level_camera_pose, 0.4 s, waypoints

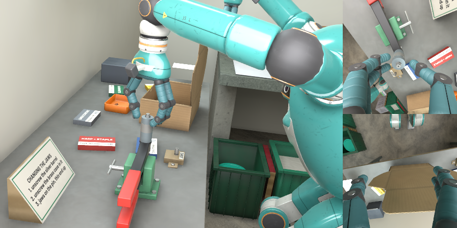R 199 201 1286, 0 100 0, -23 0 -97, 126, tips 0 -75 146, 12 74 147, -12 74 147. L -21 328 842, 0 100 0, -83 0 55, 38, tips 0 28 145, 12 -27 147, -12 -27 147. Base. Camera 480, 4 35 93, 99 -10 0
R550550572500600500477500403126t500500500i500500500m500500500 L495582461500600500417500555038t500500500i500500500m500500500 B500500500

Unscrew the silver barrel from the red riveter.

L495586461499600500417499555024t500493501i500507500m500507500
